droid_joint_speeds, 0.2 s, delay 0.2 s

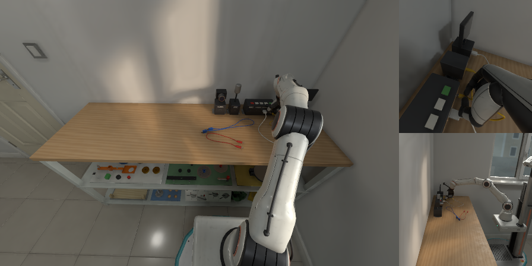R joints 21 44 59 -37 65 71, 800 -320 39, 35 24 -91, -5 -96 -27, 0, tips 24 52 154, 26 78 157, 9 64 89, -14 61 80, -31 59 73. Torso joints 365. Base. Camera 23 158 614, 71 2 -71, 3 -100 0

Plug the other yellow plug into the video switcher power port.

[0.00, 0.00, 0.00, 0.00, 0.00, 0.00, 1.00, 0.000, 0.008, -0.002, 0.004, -0.008, -0.005, 0.000, 0.000, 0.000, 0.000, 0.000, 0.000, 0.000, 0.000, 0.000, 0.000, 0.000, 0.000, 0.00]
